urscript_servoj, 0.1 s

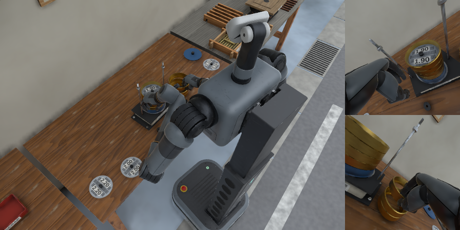R joints -21 23 -33 112 -37 -35 54, 463 -157 115, 37 1 -93, 93 7 37, 0, tips 17 39 123, 24 55 125, 6 53 124, -14 58 121. L joints 4 35 -51 131 -11 -95 76, 422 120 201, 0 -2 -100, -95 -33 0, 27, tips 17 -25 124, 25 -68 124, 6 -68 125, -15 -69 121. Torso joints 734. Base. Camera -253 583 1274, 43 -38 -82, -66 -75 0
servoj([-0.3678, 0.4052, -0.5724, 1.9467, -0.6464, -0.6110, 0.9443]) # right
rq_move(255) # right
set_thumb([0.017, 0.039, 0.123]) # right
set_index([0.024, 0.055, 0.125]) # right
set_middle([0.006, 0.053, 0.124]) # right
set_ring([-0.014, 0.058, 0.121]) # right
servoj([0.0682, 0.6141, -0.8862, 2.2827, -0.1969, -1.6540, 1.3284]) # left
rq_move(183) # left
set_thumb([0.017, -0.025, 0.124]) # left
set_index([0.025, -0.068, 0.124]) # left
set_middle([0.006, -0.068, 0.125]) # left
set_ring([-0.015, -0.069, 0.121]) # left
set_torso([0.734])
set_base([0.000, 0.000, 0.0000])

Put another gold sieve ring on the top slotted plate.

servoj([-0.4574, 0.2740, -0.6420, 2.0386, -0.8530, -0.7721, 0.9929]) # right
set_thumb([0.023, 0.074, 0.104]) # right
set_index([0.022, 0.031, 0.113]) # right
set_middle([0.006, 0.044, 0.119]) # right
set_ring([-0.014, 0.053, 0.119]) # right
servoj([-0.0560, 0.7068, -0.8381, 2.2795, -0.2250, -1.5450, 1.3938]) # left
set_thumb([0.017, -0.024, 0.123]) # left
set_middle([0.006, -0.069, 0.125]) # left
set_torso([0.733])
set_base([0.000, 0.000, 0.0001])
